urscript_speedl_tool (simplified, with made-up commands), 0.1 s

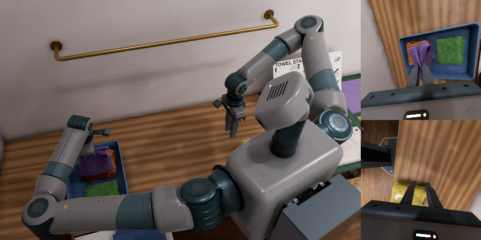R 214 1087 947, 1 100 -5, -34 5 94, 35. L -369 1102 843, -8 96 28, 24 29 -92, 11. Base. Camera 2099, 0 73 68, 100 0 0

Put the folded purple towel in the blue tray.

right: speedl(in_tool([0.000, 0.000, 0.000, 0.00, 0.00, 0.00]), a=5)
right: rq_move(186)
left: speedl(in_tool([0.000, 0.099, 0.051, 0.15, 0.00, 0.01]), a=5)
left: rq_move(238)
set_base([0.000, 0.000, 0.00])
